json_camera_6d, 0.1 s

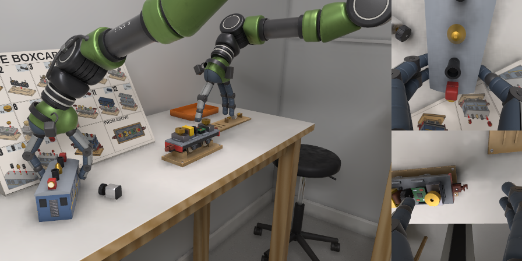R 52 -48 971, -7 97 25, 63 -15 76, 126, tips 0 -72 145, 12 71 146, -12 71 146. L -277 86 721, 3 96 29, -98 9 -18, 61, tips 0 37 145, 12 -41 147, -12 -41 147. Base. Camera 351, 2 -95 -31
{"right": {"position": [0.052, -0.048, 0.971], "rotation": [-0.776, -0.206, 0.596, 0.627, -0.152, 0.764], "gripper": 0.126, "thumb": [0.000, -0.072, 0.145], "index": [0.012, 0.071, 0.146], "middle": [-0.012, 0.071, 0.146]}, "left": {"position": [-0.277, 0.086, 0.721], "rotation": [0.197, 0.281, -0.939, -0.980, 0.087, -0.179], "gripper": 0.061, "thumb": [0.000, 0.037, 0.145], "index": [0.012, -0.041, 0.147], "middle": [-0.012, -0.041, 0.147]}, "base": [0.000, 0.000, 0.000]}

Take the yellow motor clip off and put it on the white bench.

{"right": {"position": [0.053, -0.048, 0.970], "rotation": [-0.776, -0.207, 0.596, 0.627, -0.152, 0.764], "gripper": 0.126, "thumb": [0.000, -0.072, 0.146], "index": [0.012, 0.071, 0.147], "middle": [-0.012, 0.071, 0.147]}, "left": {"position": [-0.270, 0.034, 0.708], "rotation": [0.180, 0.281, -0.943, -0.983, 0.082, -0.163], "gripper": 0.075, "thumb": [0.000, 0.046, 0.146], "index": [0.012, -0.045, 0.147], "middle": [-0.012, -0.045, 0.147]}, "base": [0.000, 0.000, 0.000]}
